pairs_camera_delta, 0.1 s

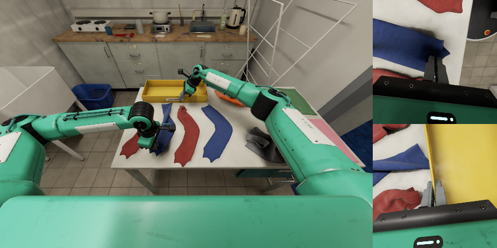R -41 -169 795, -57 51 64, 0 -79 62, 5. L -142 102 566, 1 62 78, -20 77 -61, 3. Base. Head 0 52. Camera 1426, 0 -62 -79

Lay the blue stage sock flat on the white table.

R: position x=+0 y=-1 z=+0 rotation rx=+0.5 ry=+0.0 rz=+0.1 grip=-5 | L: position x=+0 y=+3 z=-5 rotation rx=-0.1 ry=-0.1 rz=+0.0 grip=-3 | base forward=+0 left=+0 turn_left=+0.0 | head pan=+0.1 tilt=+0.0
